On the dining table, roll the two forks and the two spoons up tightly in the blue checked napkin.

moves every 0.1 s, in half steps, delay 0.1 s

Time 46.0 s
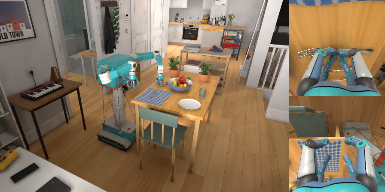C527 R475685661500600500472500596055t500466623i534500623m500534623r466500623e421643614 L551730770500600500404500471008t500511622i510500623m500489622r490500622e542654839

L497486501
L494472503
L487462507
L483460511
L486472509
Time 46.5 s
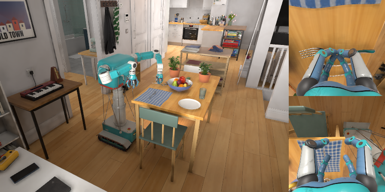C527 R475685661500600500472500596055t500466623i534500623m500534623r466500623e421643614 L549724771500600500404500471005t500509622i508500622m500491622r491500622e542652841

hold
hold
hold
hold
L480486474500486500500
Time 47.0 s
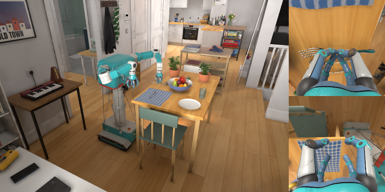C527 R475685661500600500472500596055t500466623i534500623m500534623r466500623e421643614 L548722772500600500404500471005t500509622i508500622m500491622r491500622e541650842

L459476444500468500500
L452474425500454500500
L455476415500442500500
L457482407500436500500e525502402
L459486399500434500500
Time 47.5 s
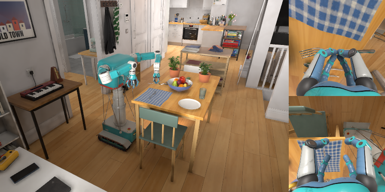C527 R475685661500600500472500596055t500466623i534500623m500534623r466500623e421643614 L538717754500600500422500437005t500509622i508500622m500491622r491500622e546651829

L463488399500436500500
L467492401499436502500
L470496403499434502500
L475500407500434500500
L478504414498436499500
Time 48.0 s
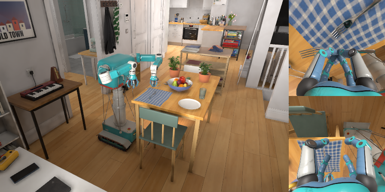C527 R475685661500600500472500596055t500466623i534500623m500534623r466500623e421643614 L529716727499600500472500404005t500509622i508500622m500491622r491500622e548653800

L482508423498438499500
L488514433500440500500
L490520442500446500500
L493528453500468500500
L496536464
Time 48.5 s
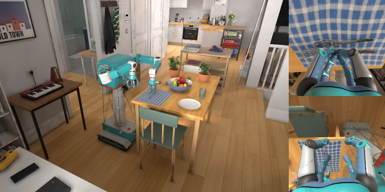C527 R475685661500600500472500596055t500466623i534500623m500534623r466500623e421643614 L525720708500600500525500403005t500509622i508500622m500491622r491500622e543657779

L498536478
L500530491
L499516497498500499500
hold
hold
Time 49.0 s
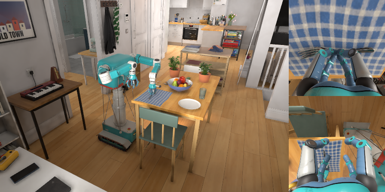C527 R475685661500600500472500596055t500466623i534500623m500534623r466500623e421643614 L525728703500600500527500404005t500509622i508500622m500491621r491500622e540662774

hold
hold
L499498502i495500497
Lt500501499i499500498m500501499r502500498
Lt500507501i507500501m500493501r495500500
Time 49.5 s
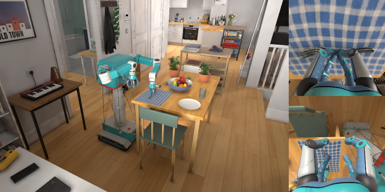C527 R475685661500600500472500596055t500466623i534500623m500534623r466500623e421643614 L525728704500600500527500404005t500510622i508500622m500491621r491500622e540662774

Lt500511502i512500502m500489502r489500501
Lt500510502i513500502m500488502r488500501
Li509500501r492500501
Li504500500
hold
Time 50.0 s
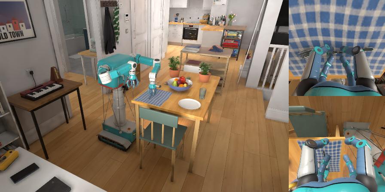C527 R475685661500600500472500596055t500466623i534500623m500534623r466500623e421643614 L525728704500600500527500404027t500521623i520500623m500480623r480500623e541662774

L499492502
L497470505
L495446513500502500500t500504500i504500500m500496500r496500500
L496438537500512500500t500505500i505500500m500495500r494500500
L504444561500524500500m500496500r495500500
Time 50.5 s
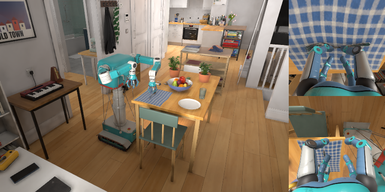C527 R475685661500600500472500596055t500466623i534500623m500534623r466500623e421643614 L525721706500600500525500403031t500523624i522500623m500478623r478500623e541659775

L512458579500544500500
L521474588501560498500
L531484600501566498500
L541490610500568500500
L546494617500568500500
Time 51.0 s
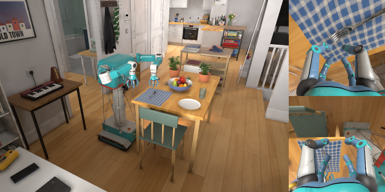C527 R475685661500600500472500596055t500466623i534500623m500534623r466500623e421643614 L531713729501600499477500403038t500526624i526500623m500475623r474500623e548653797

L552498623500570500500
L556502620501568498500e483482622
L558506617501568498500
L559508611501570498500
L556510600500568500500
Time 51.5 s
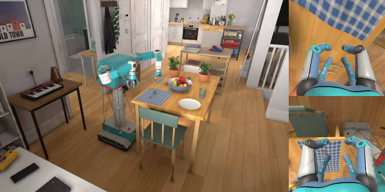C527 R475685661500600500472500596055t500466623i534500623m500534623r466500623e422643614 L546714761500600499423500436038t500526624i526500623m500475623r474500623e545649831

L551516588502558501500
L546524575503544499500
L540536557501524498500
L531542539
L518542521
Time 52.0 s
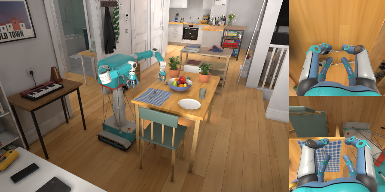C527 R475685661500600500472500596055t500466623i534500623m500534623r466500623e421643614 L559721782500600500405500470038t500526624i526500623m500475623r474500623e537649848

L508536506
L500520500
hold
L499498502
hold
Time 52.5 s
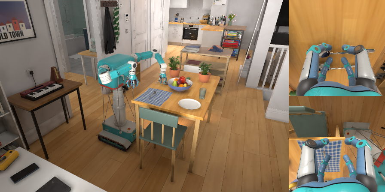C527 R475685661500600500472500596055t500466623i534500623m500534623r466500623e421643614 L561728783500600500405500470038t500526624i526500623m500475623r474500623e537652849

L499498502
L496502500
L496508500t500495500i496500500m500504500r504500500
Lt500487500i488500500m500512500r512500500
Lt500487500m500512500
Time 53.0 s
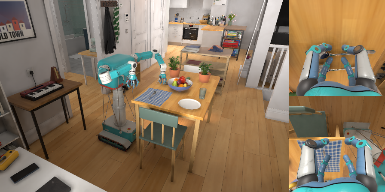C527 R475685661500600500472500596055t500466623i534500623m500534623r466500623e422643614 L560730783500600500405500470030t500521624i523500623m500478623r477500623e538653849

Lt500488500i488500500m500513500r512500500
L497496501i494500500m500506500r506500500
Li494500500m500505500r506500500
Lt500496497i496500497m500504497r504500497
Lt500494496i493500496m500508495r508500495
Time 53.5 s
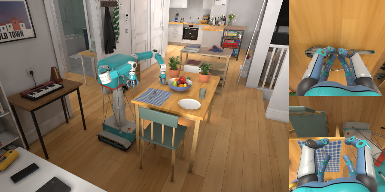C527 R475685661500600500472500596055t500466623i534500623m500534623r466500623e422643614 L560729783500600500405500470010t500511624i512500624m500488624r487500624e538653849

L499496502t500496497i496500497m500505496r505500496
L496482503t500496498m500505497r506500497
L491468504t500495497i496500497m500506497r506500497e493476505
L479460509e489470512
L472462514i496500498r507500497e483480523
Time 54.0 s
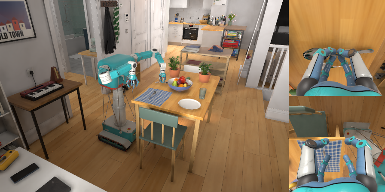C527 R475685661500600500472500596055t500466623i534500623m500534623r466500623e422644614 L558724784500600500405500470007t500510623i510500621m500490622r488500622e536649851

L480476512e489488512
hold
Li499501500m499502499
hold
hold
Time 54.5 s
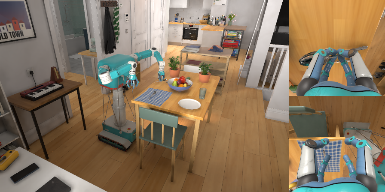C527 R476685661500600500472500596055t500466623i534500623m500534623r466500623e422644614 L556722786500600500405500470005t500510622i509500621m500491621r488500622e535647852

hold
Li499501499m499502499r507501496
hold
L499496502i499501499m499502499r508501496
Li499501500m499502499r507501496
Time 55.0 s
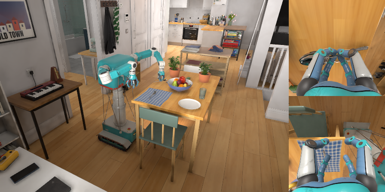C527 R475685661500600500472500596055t500466623i534500623m500534623r466500623e422644614 L556722786500600500405500470005t500510622i509500621m500491621r488500622e535647852

Li499501500m499502499r508501496
Lt500495497i499502500m499501499r508502496
L487492486500494500500i499502499m499501499r507502496
L468482458500480500500i499502499m499501499r508502496
L453474427500462500500i499502500m498502500r508502497
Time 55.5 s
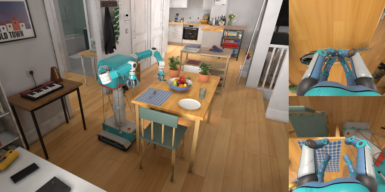C527 R475685661500600500472500596055t500466623i534500623m500534623r466500623e422644614 L554721784500600500406500466005t500510622i509500621m500491621r488500622e535647852

L445474403500446500500i500502500m498502499r508502496
L445478391500438500500i500502500m498502499r508502496
L447482386499438502500i499502500m498502499r508502496
L452484382499438502500i499502499m498501499r508502496
L453488380499436502500i499502499m498501499r508502496
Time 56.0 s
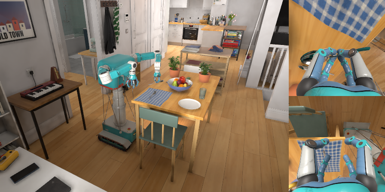C527 R475685661500600500472500596055t500466623i534500623m500534623r466500623e422644614 L540715756500600500435500424005t500510622i510500622m500491622r488500622e545651831

L456492379500436500500i500502499m498501499r508502496e513508369
L461496382500434500500i500502500m498501499r508502496
L465500391498434499500i500502500m498501500r508502496
L470506403500434500500t500494497i500502500m498501500r508502496
L476510413499436502500t500495498i495500498m498501500r507503496
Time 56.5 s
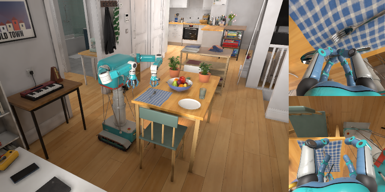C527 R475685661500600500472500596055t500466623i534500623m500534623r466500623e422643614 L529715724500600500490500401006t500510622i510500621m500490622r488500622e548654797

L481514424497442501500i496500498m498502499r507503496
L487522439498458499500m498502499r508503496
L493532453i498500499m498502499r508503496
L497538467500496500500m498502499r508503496
L497534485m498502499r508503496
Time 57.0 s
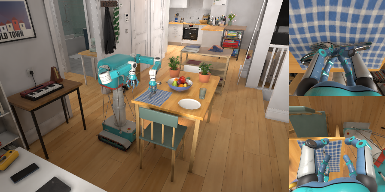C527 R475685661500600500472500596055t500466623i534500623m500534623r466500623e422643614 L526722706500600500527500404005t500510622i508500621m500490622r488500622e543659778

L498522495m498502499r508503496
L500508500m498502500r508503497
Lt500498499m500504498r502500500
hold
Li498500499
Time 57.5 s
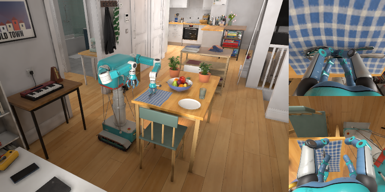C527 R476685661500600500472500596055t500466623i534500623m500534623r466500623e422643614 L526727705500600500527500404003t500508622i508500621m500491622r492500620e541662775

Lt500512502i512500503m500488502r488500503
Lt500513502r487500503
Lm500488502
Lt500505500i506500501m500494501
hold
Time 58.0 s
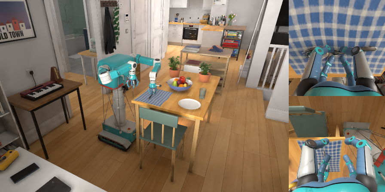C527 R475685661500600500472500596055t500466623i534500623m500534623r466500623e422643614 L526727705500600500527500404025t500520624i519500623m500481623r481500623e541662776

Lm500499500
L496484503
L494460506
L497444523500504500500t500505500i505500500m500495500r495500500
L503440549500510500500
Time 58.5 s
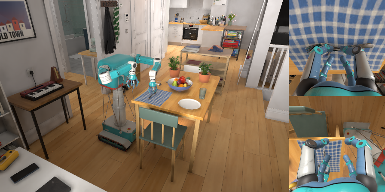C527 R475685661500600500472500596055t500466623i534500623m500534623r466500623e422643614 L525721706500600500526500404028t500521623i521500624m500479623r479500624e542660776

L511452574500526500500
L520468586499548497500
L528482596501560498500
L537488610500564500500
L544492617500564500500
